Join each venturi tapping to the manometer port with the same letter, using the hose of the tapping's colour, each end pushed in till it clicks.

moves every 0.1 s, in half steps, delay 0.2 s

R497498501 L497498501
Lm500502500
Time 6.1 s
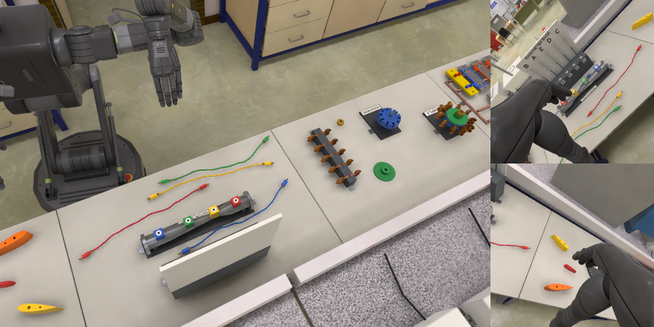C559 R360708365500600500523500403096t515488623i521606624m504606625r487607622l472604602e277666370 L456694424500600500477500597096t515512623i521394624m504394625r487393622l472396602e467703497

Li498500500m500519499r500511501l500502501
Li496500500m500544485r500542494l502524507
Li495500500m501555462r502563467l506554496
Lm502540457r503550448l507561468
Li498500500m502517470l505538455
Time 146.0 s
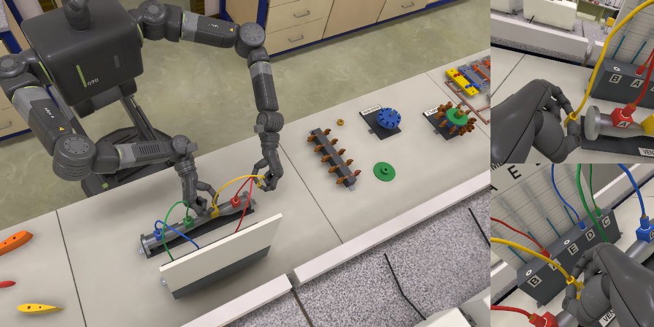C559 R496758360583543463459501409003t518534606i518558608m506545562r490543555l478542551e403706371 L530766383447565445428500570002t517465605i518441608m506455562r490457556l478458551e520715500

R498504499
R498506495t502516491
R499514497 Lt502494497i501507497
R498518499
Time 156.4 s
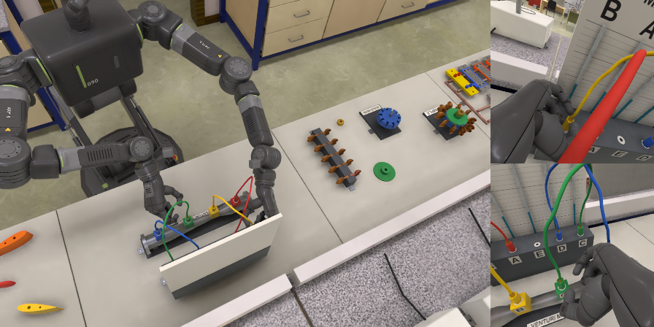C559 R470752355561579491485500401013t517527606i517567607m506544574r490540566l479539559e376689357 L521749340441554440430503571003t518467606i519440608m506457573r490460565l479461559e508717461

Lt500500499i500501500l500499500
Lt500501500l500499500
Lt500498499i500503499m500500499r500500499l500500499
Lt500500501i500501500m500500501r500500501l500501500
Lt501497499i501504499m500500499r500500499l500500499
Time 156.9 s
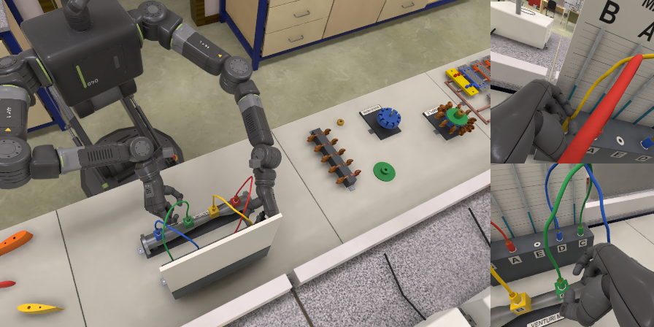C559 R470752355561579491485500401013t517527606i517567607m506544574r490540566l479539559e376689357 L521749340441554440430503571001t517465606i518442608m506456574r490460566l479460559e508717461

Lt501494497i501506497m500500497r500500497l501500497
Lr500500497
Lt499500501i499497501m500500502r500500502l500500502
Lm500500502r500500502l500500502
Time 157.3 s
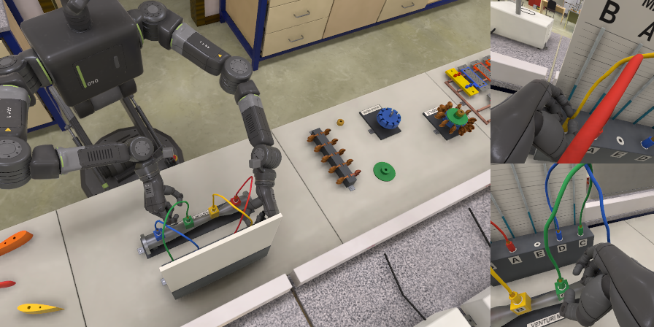C559 R470752355561579491485500401013t517527606i517567607m506544574r490540566l479539559e376689357 L521749340441554440430503571000t518463605i519445607m507456572r490460564l479461558e508717461

Lt499501502i499497502m500500502r500500502
Lm500500501r500500501l500500501
Li500501500
Li500501499
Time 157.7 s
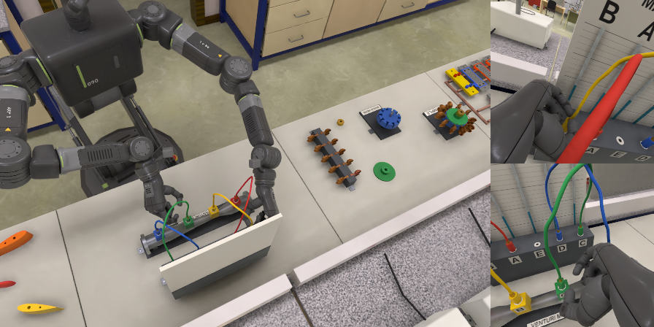C559 R470752355561579491485500401013t517527606i517567607m506544574r490540566l479539559e376689357 L521749340441554440430503571000t517463606i518442608m507456573r490460565l479461559e508717461

Lt500499499
L498504504
L500510504
L500518504
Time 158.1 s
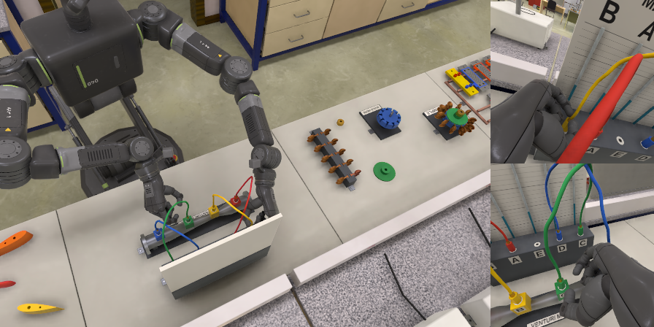C559 R470752355561579491485500401013t517527606i517567607m506544574r490540566l479539559e376689357 L521749340441554440430503571000t517463607i518443608m507456574r490460566l478461559e508717461

L501522503t500501500
L498530504t500498499i500502500m500500499r500500499l500500499
L498534504t500496498i501504499m500500497r500500497l501500497
L496538503
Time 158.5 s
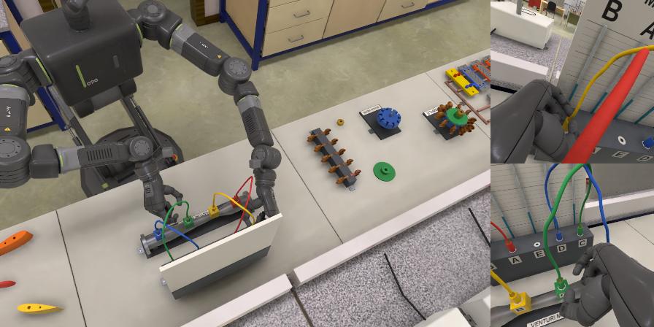C559 R469752355561579491485500401013t517527606i517567607m506544574r490540566l479539559e376689357 L521750340442554439429504571000t518464606i519443606m507456574r490460566l478461559e507718461

L496536503m500500497r500500497l501499497
L496536505504500500500t499495498i500503500m500500497r500500497l500500498
Lt499494498i500504500m500500497r500500497l500500498
L497526505m500500497r500500497l500500498
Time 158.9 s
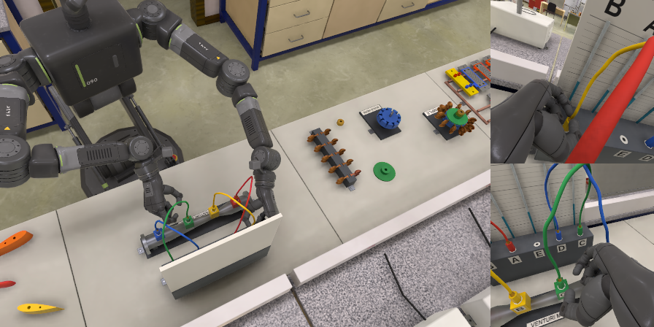C559 R469752355561579491485500401013t517527606i517567607m506544574r490540566l479539559e376689357 L521752340442553438429504570000t520464606i520444605m507456570r490460562l479460556e506720460

L497516505i500505500m500500497r500500497l500499498
L497508505t499494497m500500497l500499498
L496502505t499494497m500500497r500499498l500499498
L496502505i500504499
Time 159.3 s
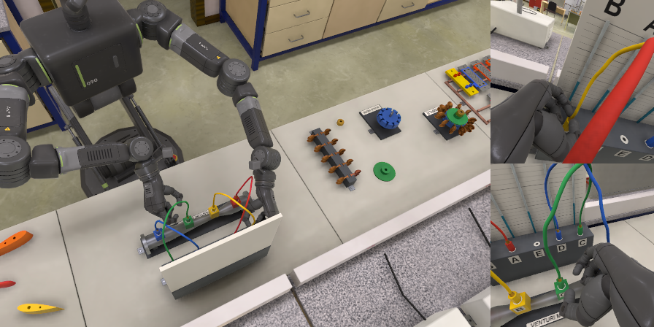C559 R469752355561579491485501401013t517527606i517567607m506544574r490540566l479539559e376689357 L521751340442554439429504571000t519464606i520444606m507456566r490460559l479460553e507720460

Lt499495498i500503500m500499498r499499498l500499499
Lt499496498i500502500r499499499
Lm500499500r499498499
Lt499497499i500501500m500500502r500499501l500500501
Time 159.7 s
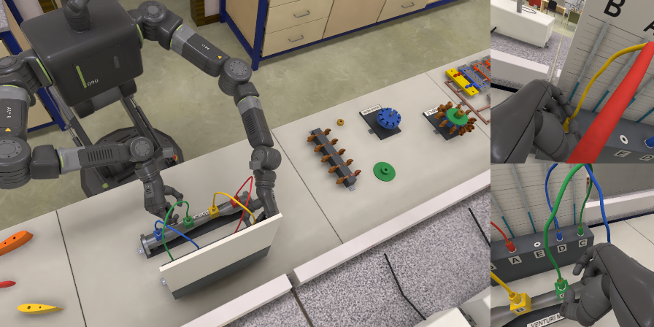C559 R470752354561579491485501401013t517527606i517567607m506544574r490540566l479539559e376689357 L521751340442554440429503571000t519464606i519445607m507455563r490459557l478459552e508719460

L496502503t499498499
Lt499502500i500496501m500501505r500502503
L497500501t499507500i499491501m500501508r500502506l501501503
Lt499508500i499489501m500501508l501502506
L497498501t499508501i498491501r500500503
L497494501t499504500r500500502l500501504
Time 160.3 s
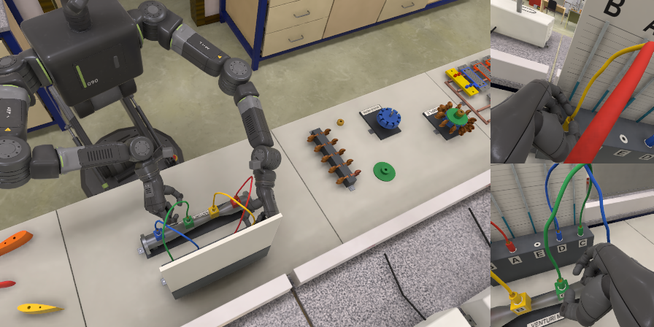C559 R470752355561579491485500401013t517527606i517567607m506544574r490540566l479539559e376689357 L521751340442555440429503571005t518467606i518439607m507457571r490460562l478459554e508719461

L498492504i500499500r500500502
L500492504r500500502
L503492508
L508488512r500500501
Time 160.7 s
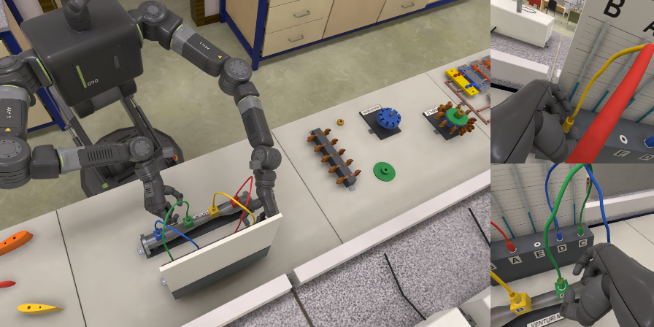C559 R470752355561579491485500401013t517527606i517567607m506544574r490540566l479539559e376689357 L521751340442555440429503571013t517473606i517433608m507457574r490460565l478461559e508718461

L514486518
L519482522
R496496505 L520484527500498500500e514488522
R490490511498502499500 L521486536500496500500e520484533
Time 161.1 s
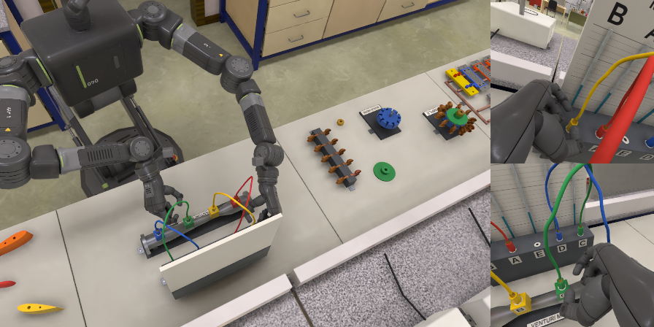C559 R470752355561579491485500401013t517527606i517567607m506544574r490540566l479539559e376689357 L523749342442555440429503571013t517473606i518433608m507457574r490460566l478461559e509718462

R483486518499504497500 L519492549503492499500
R478484523499504493500 L517496568504488497500
R480488519499506493500 L512500574504484497500
R482492514498506495500 L500502562503486499500
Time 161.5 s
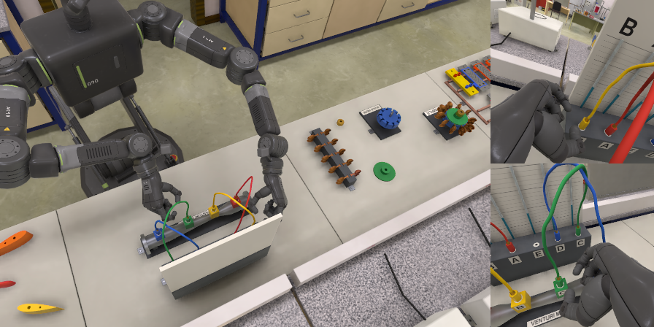C559 R468750357562578489483500401013t517527606i517567607m506544574r490540566l479539559e375688357 L528747349444555438427502568013t517473606i518433608m507457574r490460566l478461559e513714469

R486496507498504495500 L491500542503490499500e514458537
R487498505 L488500534503492499500
R488498503500502496500 L488500534503492499500e506452520
R487496505500504496500 L485500537504494502500e506470525
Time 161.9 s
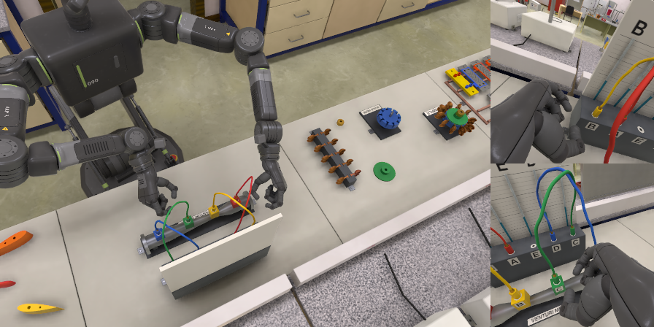C559 R465749359565575487480500402013t517527606i517567607m506544574r490540566l479539559e374688356 L529748361451557434421502561013t517473606i518433608m507457574r490460566l478461559e518705481

R484498506498504495500 L477502540504494502500
R480496504498506495500 L467500542504490502500
R477498502498506495500 L459496545503484499500
R475496502498506495500 L454492547504484497500
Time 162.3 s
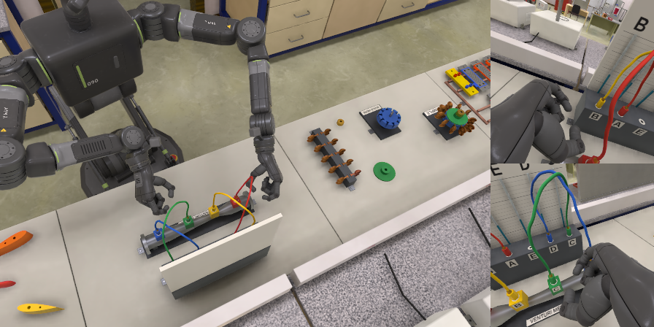C559 R462749360567573484478500403013t517527606i517567607m506544574r490540566l479539559e373689356 L526749368454559433418501558013t517473606i518433608m507457574r490460566l478461559e520700488

R469496501499506493500 L441492545504482497500
R464496501498508490500 L426492541505482498500
R462496500498508490500 L420494534505482498500e499518513
R466496502497506492500 L426492527504482497500e499510497
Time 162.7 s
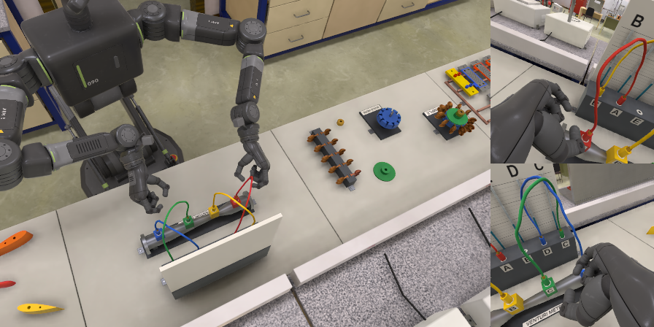C559 R458748360569570481473500404013t517527606i517567607m506544574r490540566l479539559e370689355 L517748377462561430412500547013t517473606i518433608m507457574r490460566l478461559e521710499

R471496502499506493500 L434496522504484497500
R474496503499506493500 L442496520504486500500
R479496501 L458496518504490500500
R484498501499502497500e494496499 L470496517503494499500
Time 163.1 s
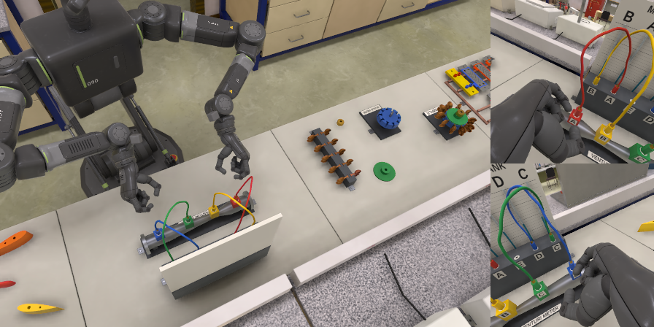C559 R452747360572566477469500405013t517527606i517567607m506544574r490540566l479539559e366691354 L504747382472563428407501536013t517473606i518433608m507457574r490460566l478461559e520713500

R490498502 L482498511
L490498507
L496498503500500500500
R497498501
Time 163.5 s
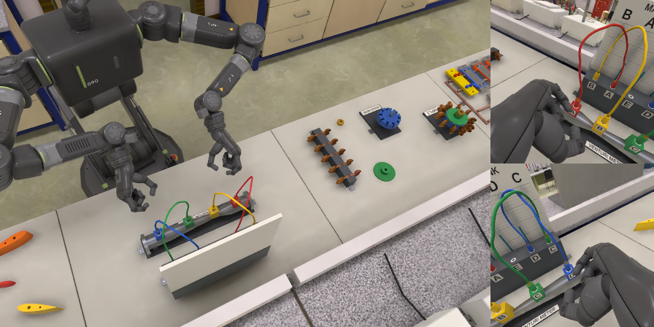C559 R449747360573564476468500405013t517527606i517567607m506544574r490540566l479539559e365691354 L499747385475564428405500533013t517473606i518433608m507457574r490460566l478461559e520714499

hold
hold
hold
hold
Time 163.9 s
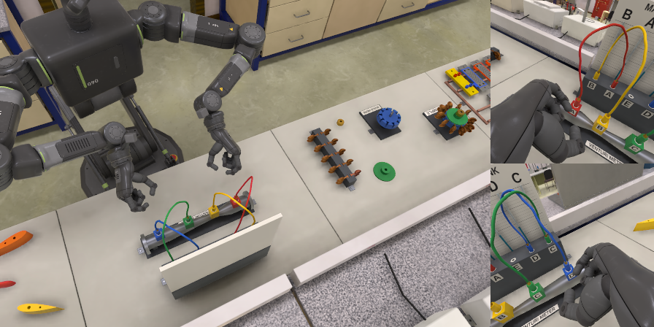C559 R449747360572564476468500405013t517527606i517567607m506544574r490540566l479539559e365691354 L499747385475564428405500532013t517473606i518433608m507457574r490460566l478461559e520714499

hold
hold
hold
hold
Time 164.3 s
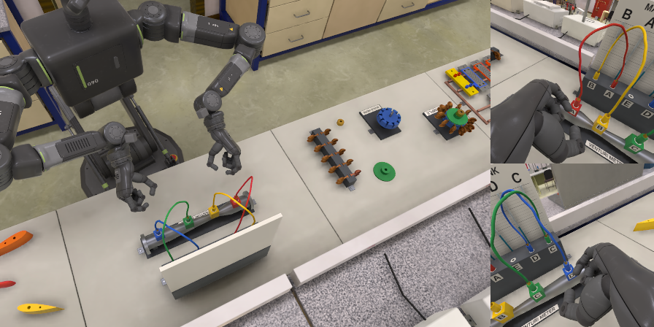C559 R449747360572564476468500405013t517527606i517567607m506544574r490540566l479539559e365691354 L499747385475564428405500533013t517473606i518433608m507457574r490460566l478461559e520714499

done
